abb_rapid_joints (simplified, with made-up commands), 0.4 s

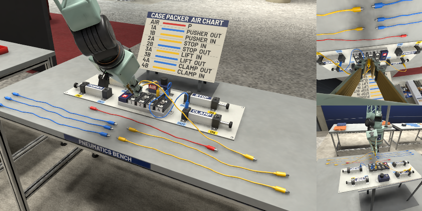R joints 27 42 113 123 24 -132, 887 -302 143, 67 4 -74, 16 97 20, 12. Torso joints 167. Camera 128 -725 567, 80 34 -49, 41 -91 3
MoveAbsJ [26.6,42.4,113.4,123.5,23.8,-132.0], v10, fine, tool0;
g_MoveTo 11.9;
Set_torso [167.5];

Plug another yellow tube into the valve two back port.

MoveAbsJ [25.2,46.4,108.1,124.1,25.3,-147.2], v150, fine, tool0;
g_MoveTo 0.0;
